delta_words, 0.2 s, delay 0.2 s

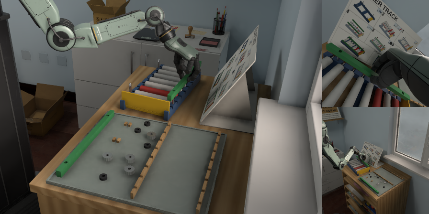R 122 573 1261, 5 100 -1, 92 -5 -39, 10, tips 19 41 148, 30 70 149, 8 71 149, -13 51 68. Base. Camera 668, 2 49 87, 100 -4 0

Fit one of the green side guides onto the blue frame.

R left 1 down 19 tipaway 0 close 10t502523492i498488495m499489495r500500500
